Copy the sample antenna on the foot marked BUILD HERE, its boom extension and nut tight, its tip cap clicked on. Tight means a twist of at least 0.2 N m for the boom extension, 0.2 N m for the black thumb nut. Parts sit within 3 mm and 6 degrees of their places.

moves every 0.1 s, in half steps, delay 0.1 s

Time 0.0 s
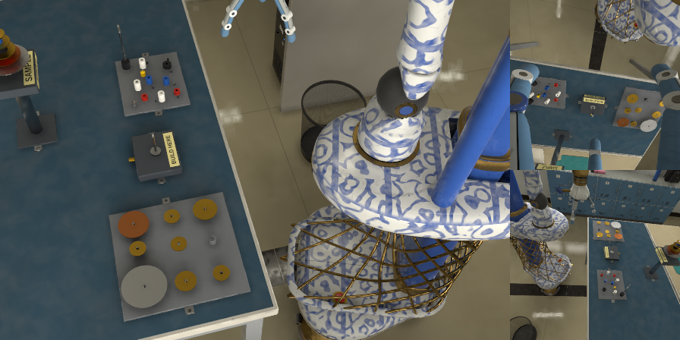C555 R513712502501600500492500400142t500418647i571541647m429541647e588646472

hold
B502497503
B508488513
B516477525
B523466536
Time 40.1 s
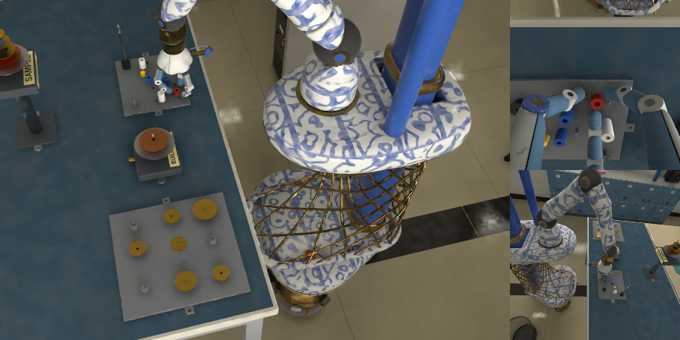C555 R460798531500600500475500403030t500477647i520511647m480511646e500668507

hold
R500500500t500503500i498499500m502499500
Rt500506500i496498500m504498500
Rm504498500
Rt500506500i496497500m504498500
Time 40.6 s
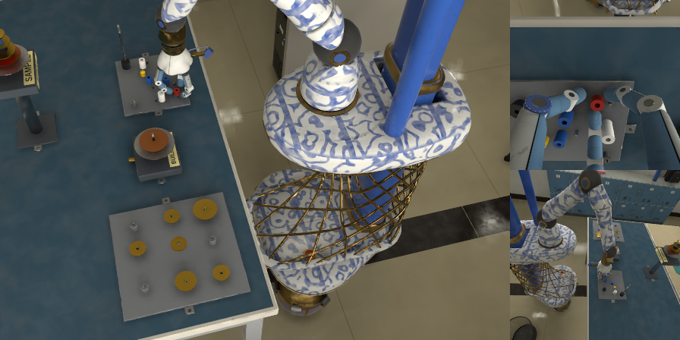C555 R460798531500600500475500403026t500480647i518511647m481510647e500668508

Rt500506500i496497500m504498500
Rt500506500i496497500m504498500
Rt500506500i495498500m505498500
Rt500501499i498500499m502499499
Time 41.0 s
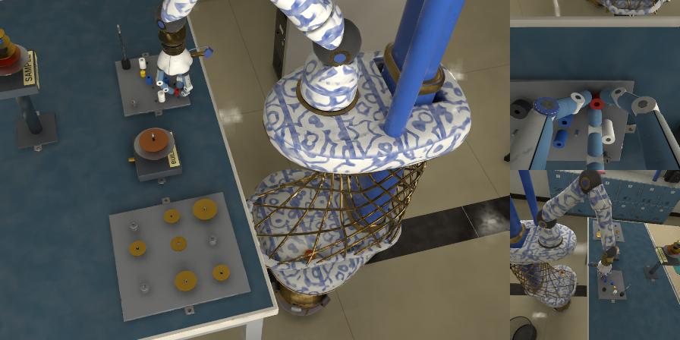C555 R460798531500600500475500403015t500487647i514508647m485508647e500668508

Rt500504497i494497496m506497496
Ri493496496m507496496
R500498500m506496497
R501484498e507494488
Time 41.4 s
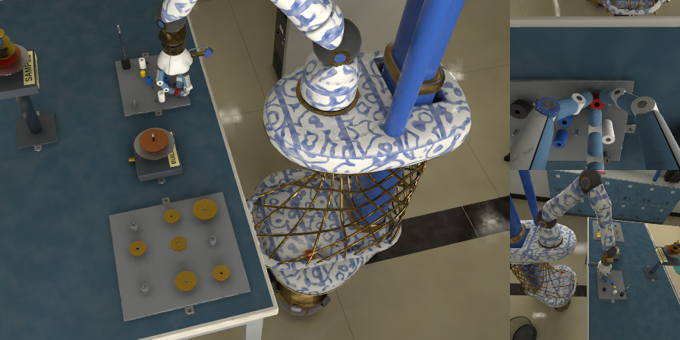C555 R460798531500600500475500403013t500488646i514507647m486508646e500668508

R499468497i494497497m506497497
R498448488
R496434479
R493428456
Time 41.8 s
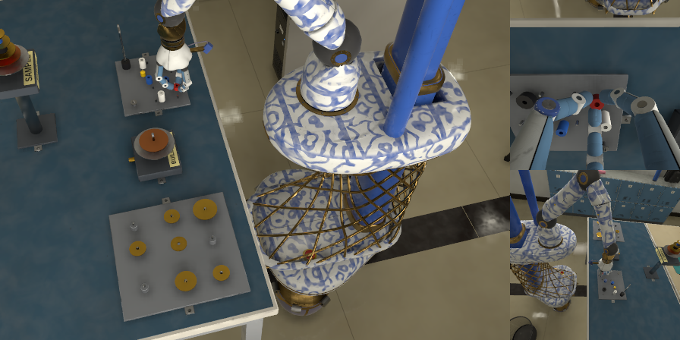C555 R460791530500600500474500403013t500488646i513507646m486508646e504665505

R489430434
R486438420
R483446412
R484456406
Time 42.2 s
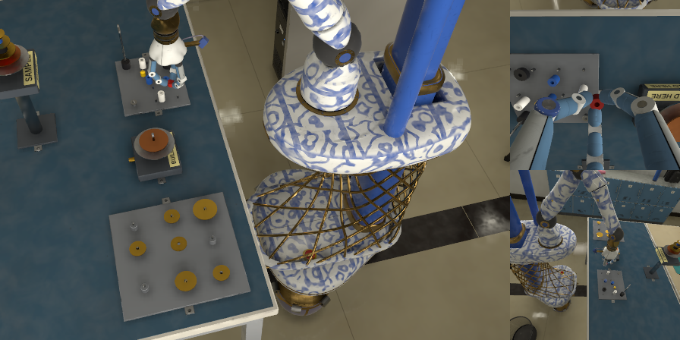C555 R458777518500600500474500403013t500488646i513507646m486508646e515658498

R483464402
R482472399
R482478399e506506461
R484486406e499510461
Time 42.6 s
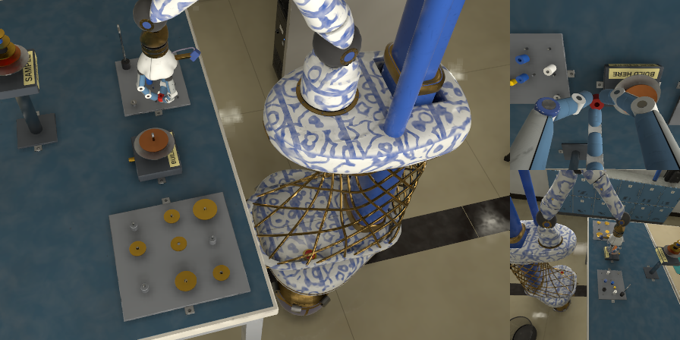C555 R454768497500600501474501403013t500488646i513507646m486508646e519657491

R485496413e493512465
R488506436e491512475
R494514463e490512483
R498512484
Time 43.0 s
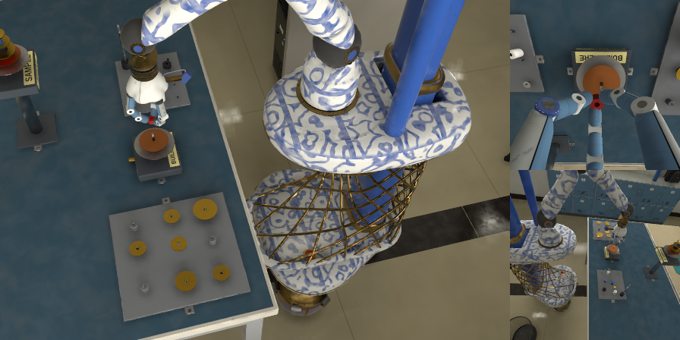C555 R451767478500600501474501403013t500488646i513507646m486508646e519659483

R500504496
hold
hold
R498514504
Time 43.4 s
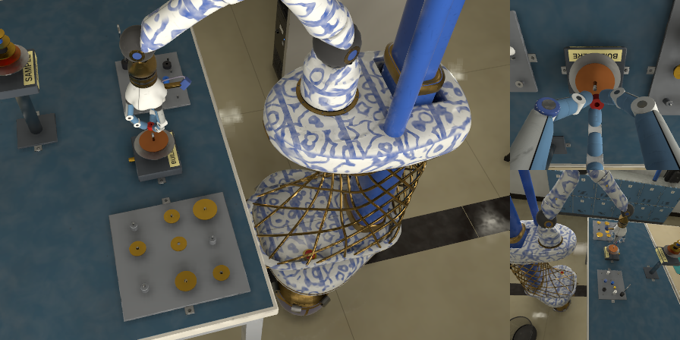C555 R451769476500600501474501403013t500488646i513507646m486508646e518660482

R500528504
R500530504498500499500
R501522503
R499516502
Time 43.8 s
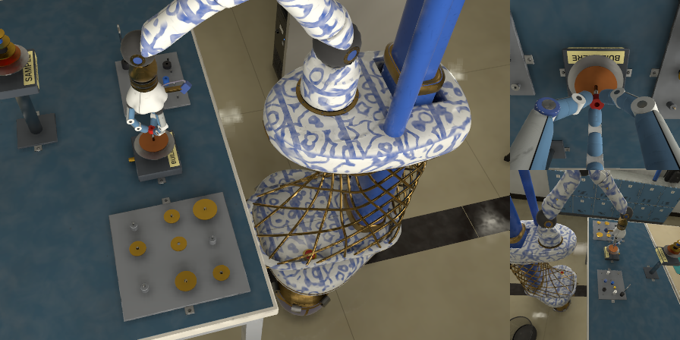C555 R451773477500600500474500403013t500488646i513507646m486508646e516662481

R500512500
hold
hold
hold
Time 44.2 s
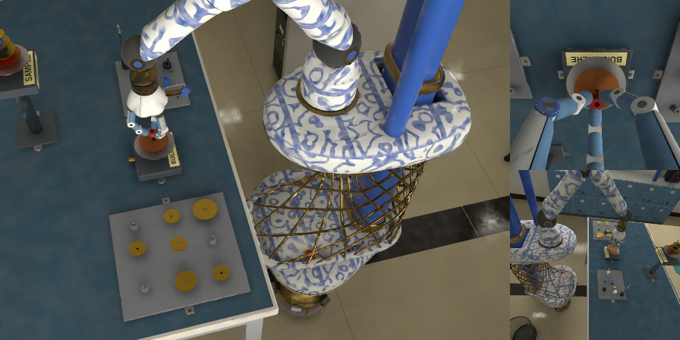C555 R451776477500600500474500403013t500488646i513507646m486508646e514663481

R500512500
R500524500
R500524500
R500516500t500503499i495498498m505498498
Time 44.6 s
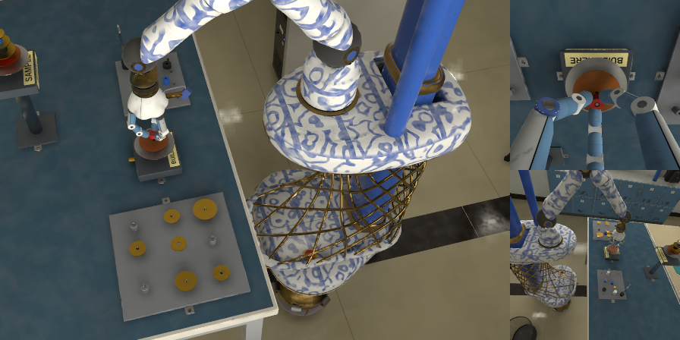C555 R451779477500600500475500403013t500488646i513507646m486508646e513664481

Rt500501499i498499499m502499499
Rt500499500i501500500m499500500
Rt500499500i501501500m499501500
Rt500498500i502501500m498501500
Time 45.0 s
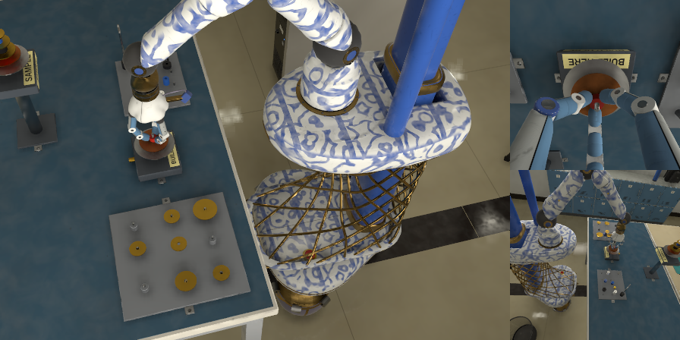C555 R451781477500600500474500403014t500487646i514507647m486508646e512665480

Rt500497500i502501500m498501500
Rt500493500i505503500m495503500
Rt500488500i509506500m491505500
R500498500t500484500i513508500m487508500
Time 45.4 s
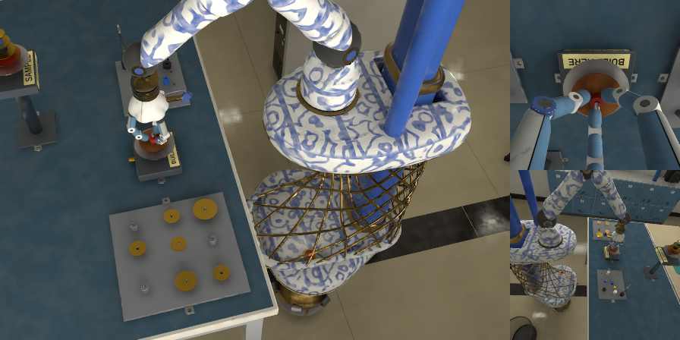C555 R451781477500600500474500403019t500484647i516508647m484509647e512664480

R502486501t500483500i515509500m485509500
R502470501t500485500i513508500m487508500
R508464492i508505500m492505500
R516468478m497502500
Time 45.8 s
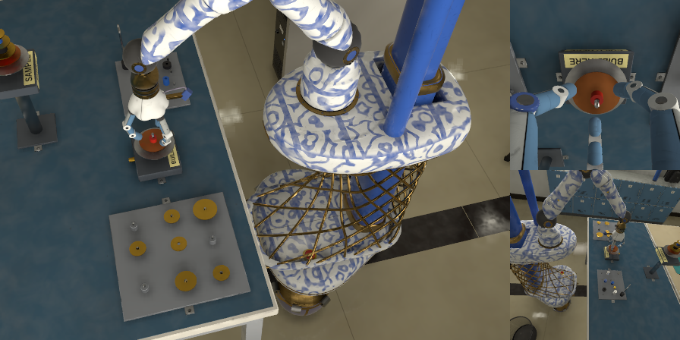C555 R451777477500600500475500403058t500463647i532518647m467519647e514663481

R531482457
R546494439
R557504427e538492473
R562514422
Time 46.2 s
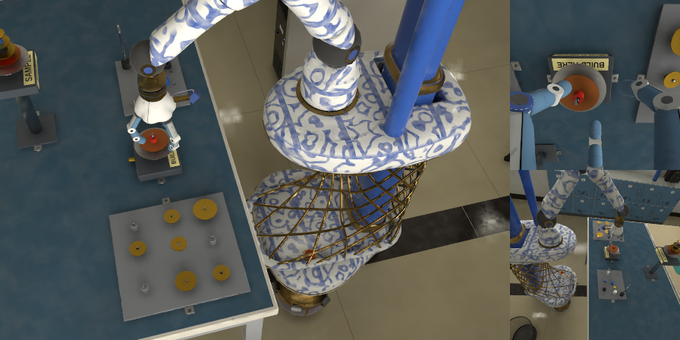C555 R457773469500600500475500403066t500459647i536520647m464521647e520660480

R562520420
R559524423
R559532423
R557538427
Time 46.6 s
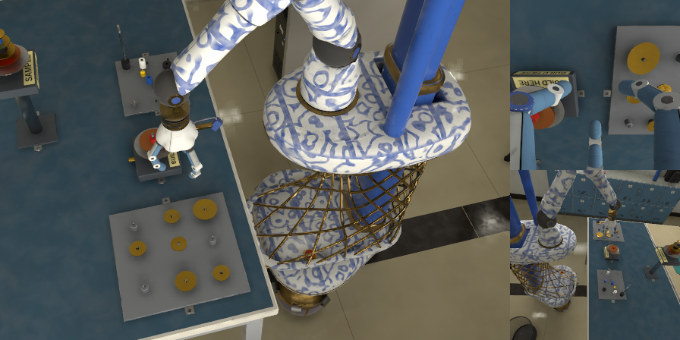C555 R470777452500600500474500403066t500459647i536520647m464521647e527660473

R549542436
R540546447
R528542466
R514532482
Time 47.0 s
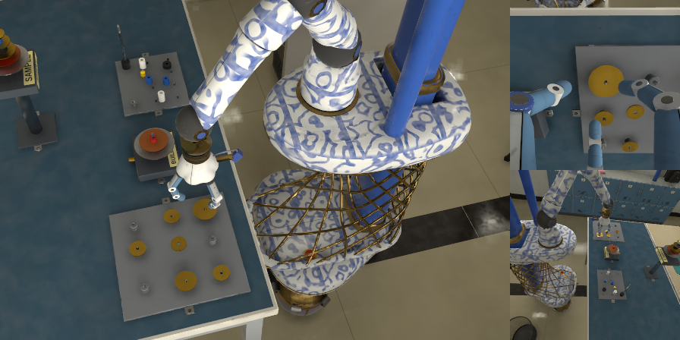C555 R481786438500600501474501403066t500459647i536520647m464521647e529663464

R504518495
hold
hold
hold
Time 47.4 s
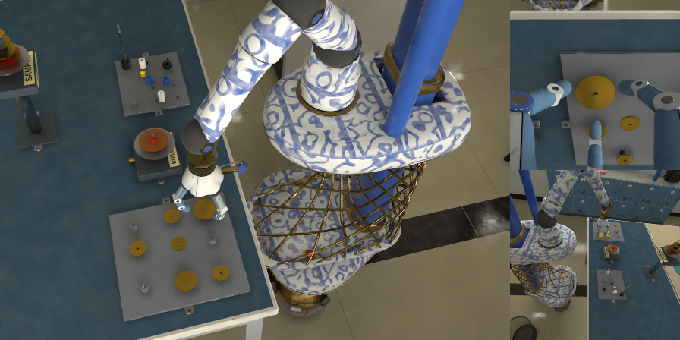C555 R483791435500600500475500403066t500459647i536520647m464521647e528666462

hold
R500512500
R501526498
R501526498
R500518500
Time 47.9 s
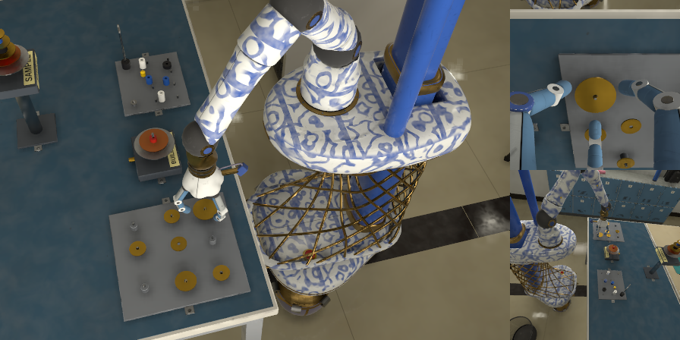C555 R483794435500600500475500403066t500459647i536520647m464521647e526667461

R500510500
hold
hold
Rt500503500i497499500m502499500
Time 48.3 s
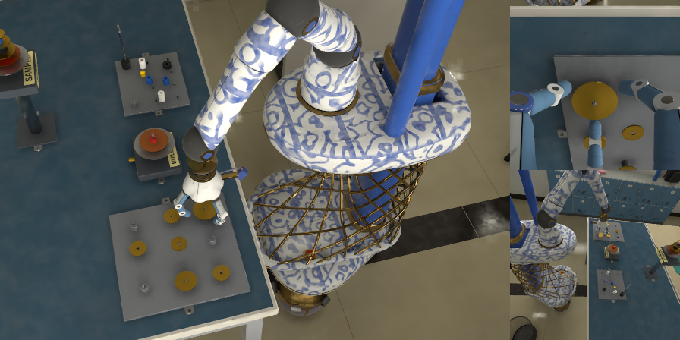C555 R483797435500600500475500403066t500459647i536520647m464521647e525669459

Rt500505500i495498500m504497500
Rt500505500i495497500m504497500
Rt500505500i495497500m504497500
Rt500505500i495497500m505498500
Rt500501500i500499500m505498500
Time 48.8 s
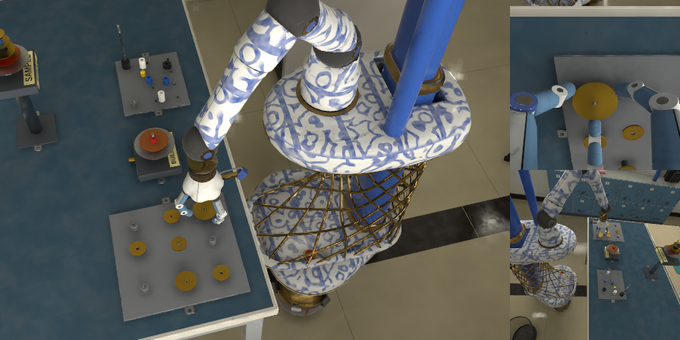C555 R483797435500600500475500403056t500464647i531518647m468518647e525669460

Rt500503499i496497499m504498499
Ri495497498m504497498
Rt500504499i494497498
Rm503498499
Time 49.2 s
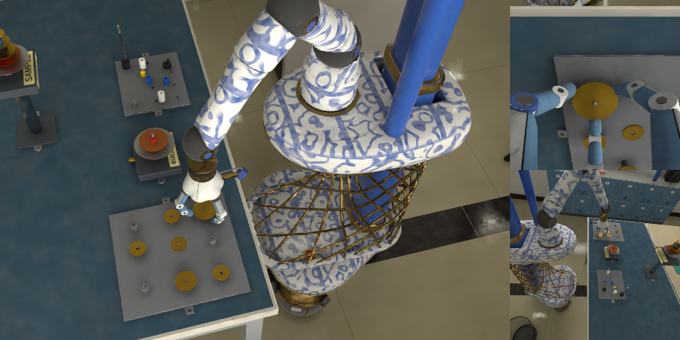C555 R483797435500600500475500403054t500465647i531517647m470517647e525669460

Ri495498499
hold
hold
R500488500e511494500
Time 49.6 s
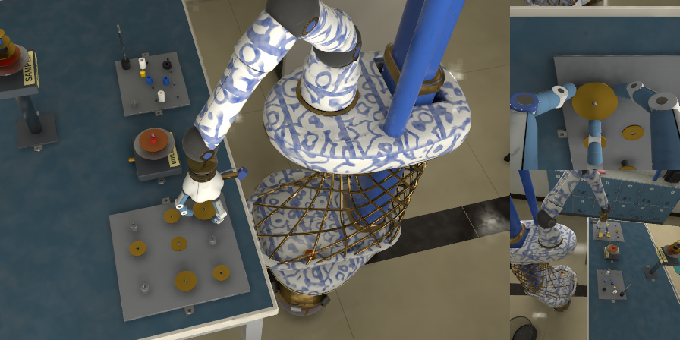C555 R483797435500600500475500403054t500465647i530518647m469517646e525669460

R499474502e516488504
R498462506
R490452513
R477442529
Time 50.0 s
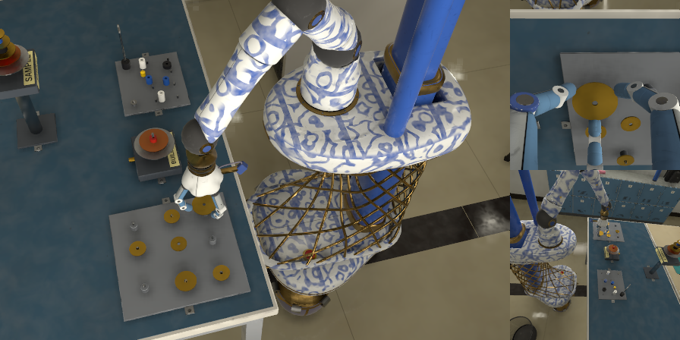C555 R483790436500600500475500403054t500465647i530518647m469517646e528666461

R463438547
R452444562
R444452570
R440462574
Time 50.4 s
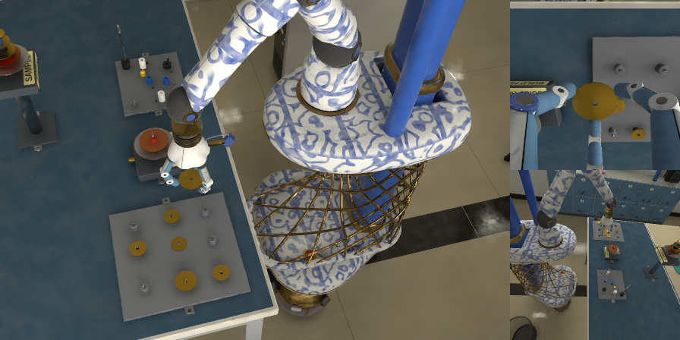C555 R474778447500600500475500403054t500465647i530518647m469517646e529660470

R438470578
R438478580
R438486578e471506518
R443494573e469512513
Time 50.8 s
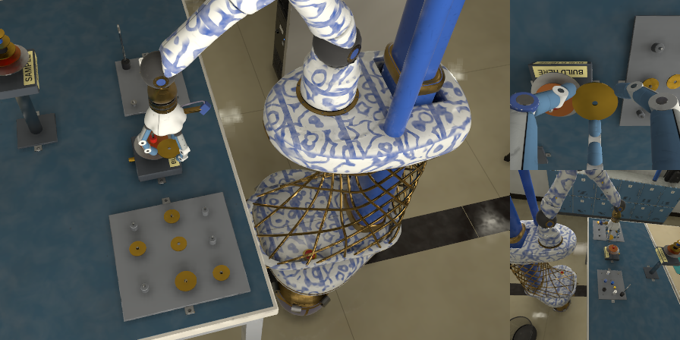C555 R461772464500600500475500403054t500465647i530518647m469517646e523659478

R448502565
R463510547
R478514526
R492512509
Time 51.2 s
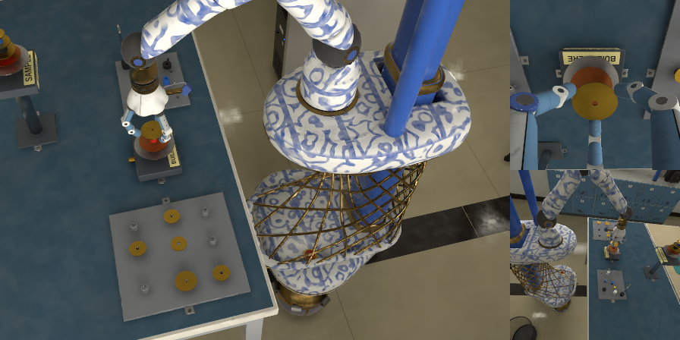C555 R451773476501600500475500403054t500465647i530518647m469517647e516662481

hold
hold
hold
R502506501
R502514501
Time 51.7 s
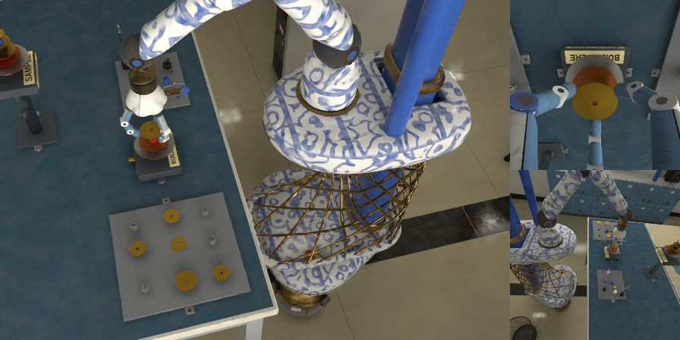C555 R450774476500600500474500403054t500465647i530518647m469517646e515662481

R502514501
R500510500
R500508500
R500506500i496497499
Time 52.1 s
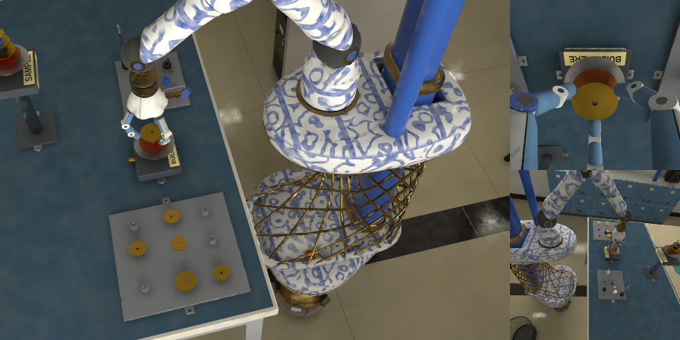C555 R451777476500600500474500403054t500465647i530518647m469517647e514663480

R502504501
hold
hold
hold
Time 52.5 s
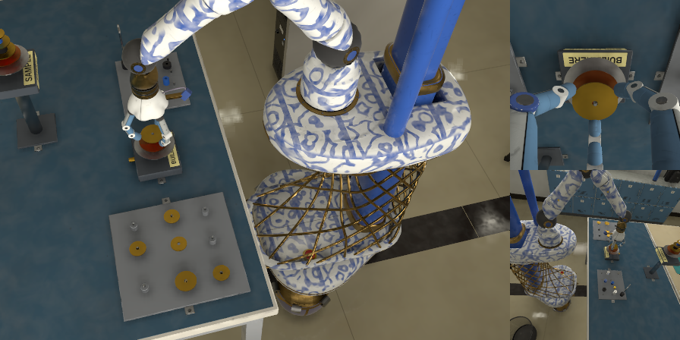C555 R451778477500600500474500403054t500465647i530518647m469517646e513664480

R500504500
R500510500
R500510500
R500508500t500503499i497498499m503498499
Rt500501500i499499500m501499500
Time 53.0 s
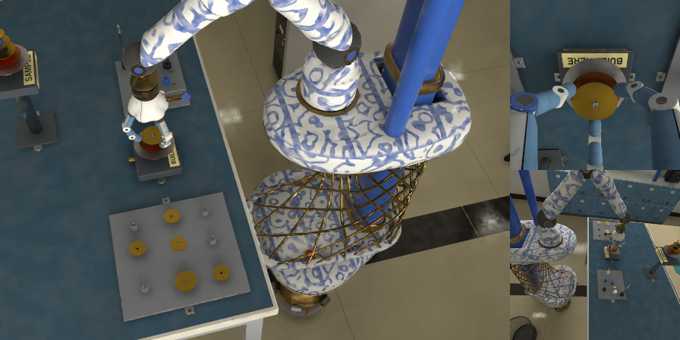C555 R451780476500600500475500403054t500465647i530518647m469517646e513664480

Rt500499500i501500500m499500500
R500498500t500498500i501501500m499501500
Rt500498500i502501500m498501500
Rt500498500i502501500m498502500
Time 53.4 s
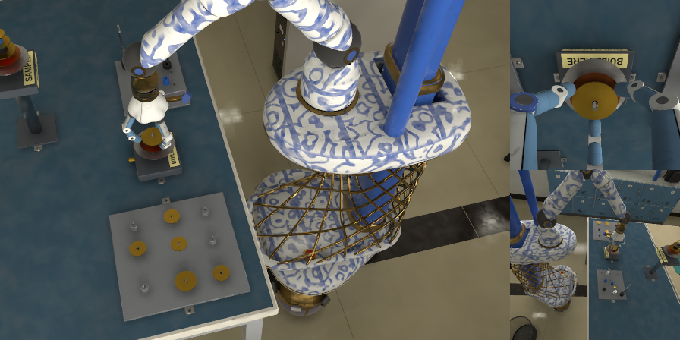C555 R451780476500600500474500403057t500463647i532518647m468518647e512665480

Rt500496500i503502500m497502500
Rt500497500
R500496500
R500482500
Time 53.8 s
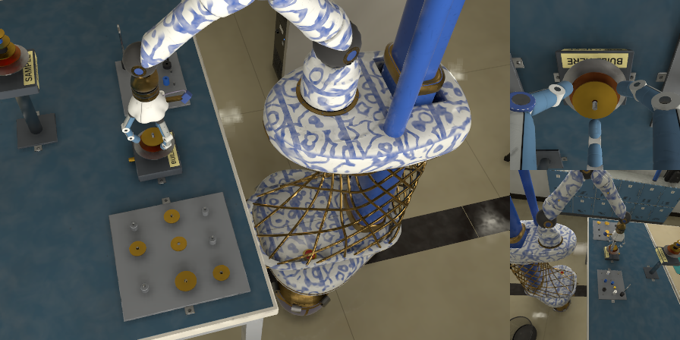C555 R451780476500600500474500403063t500460647i534520647m465520647e512664480

R498464504t500503500i497498500m503499500
R496448514t500509500i492495500m508496500
R491440527500498500500t500512500i489494500m511494500
R481442549500490500500t500512500i489494500m510494500
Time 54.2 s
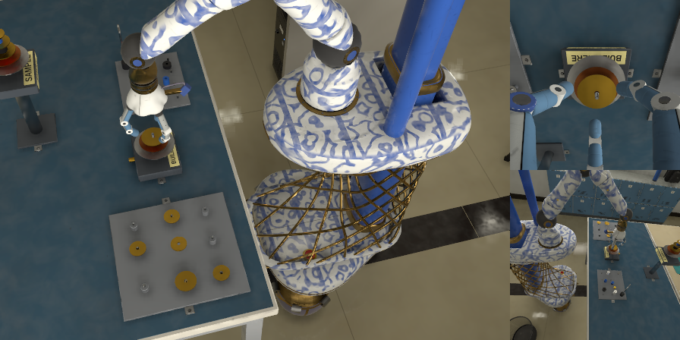C555 R450773478500600500474500403058t500463647i532518647m468519647e515662482

R474446571500484500500t500513500i489494500m511494500
R469456587500480500500t500502499i497498499m502498499
R464462594502476501500t500504498i495497498m505497498e484502532
R464470595502472501500t500504500i496498500m504498500e477506529
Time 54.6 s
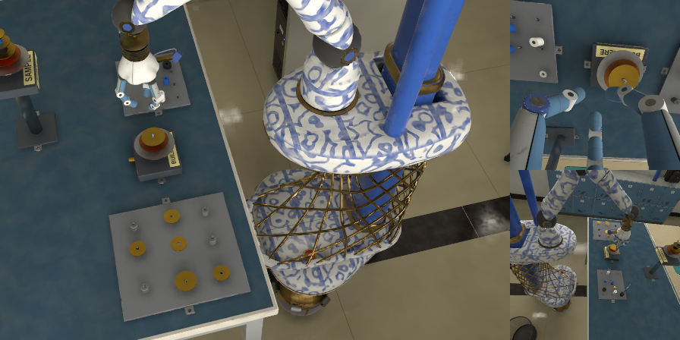C555 R445761492500600499485499401031t500477647i520512647m479512647e516659490

R465474598502470501500t500503501i497498501m503499501
R464478600500470500500t500502501m503499501
R464482600500470500500t500503499i496498498m504498498
R462486599502470501500t500501500i499500500m501499500
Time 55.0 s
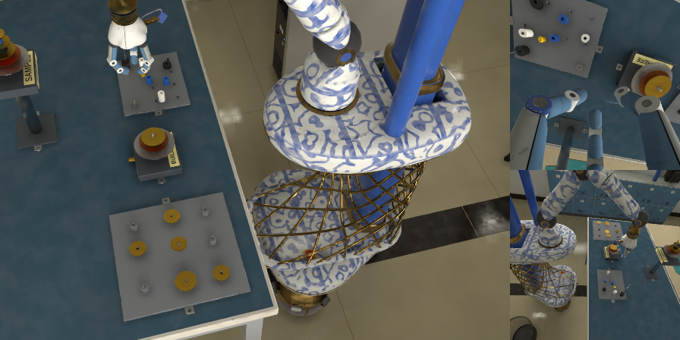C555 R437755513500600499507499400024t500480647i517510647m482511647e510661498

R462488599502470501500
R464492600502472501500
R465496598502476501500
R466500594502482501500e461542544
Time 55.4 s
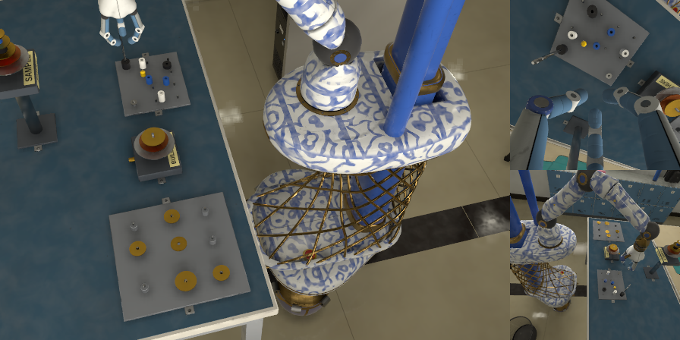C555 R429753535500600500529499404022t500481647i516510647m483510647e502667509

R468506584502488501500e463544541
R477512558
R487516536499498502500
R494510515
